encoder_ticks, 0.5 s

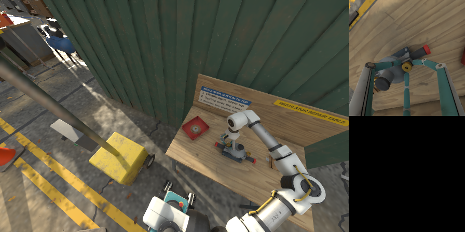R joints 110 39 -100 86 -86 100 -161, 577 -202 116, -1 -21 -98, 89 43 -10, 39, tips 0 -25 199, 22 13 200, -23 13 199. Torso joints 292. Base. Camera 117 23 947, 52 25 -82, 42 -91 -1
3303,2487,913,3025,1065,3189,217,39,0,-25,199,22,13,200,-23,13,199,292,0,0,2048

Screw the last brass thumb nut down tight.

3303,2489,915,3022,1067,3188,242,24,0,-17,199,16,9,200,-16,9,199,292,0,0,2048
